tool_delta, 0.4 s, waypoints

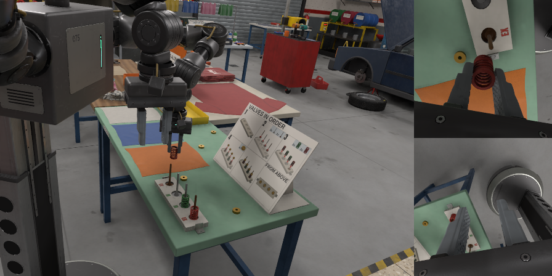R -78 286 611, 0 100 0, -93 0 -36, 36. L -61 543 1081, 0 100 0, -100 0 -3, 25. Base. Camera 697, 4 41 91, 99 -11 0

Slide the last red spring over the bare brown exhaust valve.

R499500499 L519508500500500503475 B500500500
